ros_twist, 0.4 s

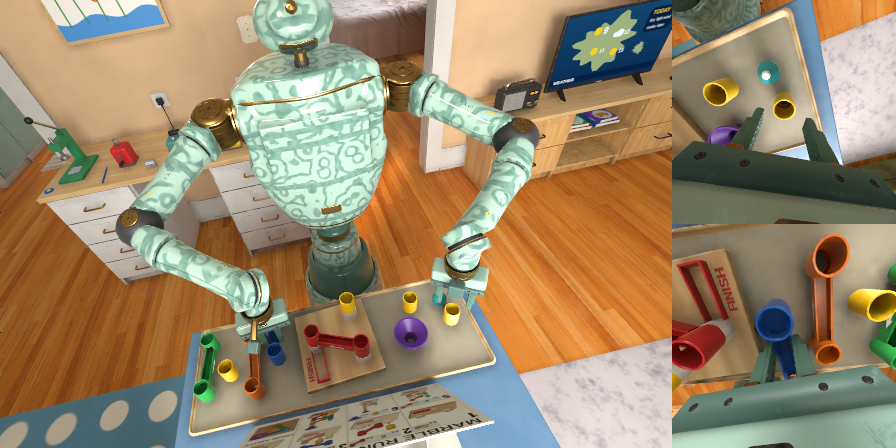R 458 -212 74, 1 -1 -100, 12 -99 1, 23. L 483 231 103, -1 1 -100, 55 84 1, 55. Base. Camera 883 -35 814, -72 4 -69, 18 98 -13

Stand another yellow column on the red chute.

right_twist: {linear: {x: 0.001, y: 0.068, z: 0.162}, angular: {x: 0.00, y: 0.00, z: 1.29}}
right_gripper: {position: 0.000}
left_twist: {linear: {x: 0.000, y: 0.000, z: 0.000}, angular: {x: 0.00, y: 0.00, z: 0.00}}
left_gripper: {position: 0.055}
cmd_vel: {linear: {x: 0.000, y: 0.000}, angular: {z: 0.000}}
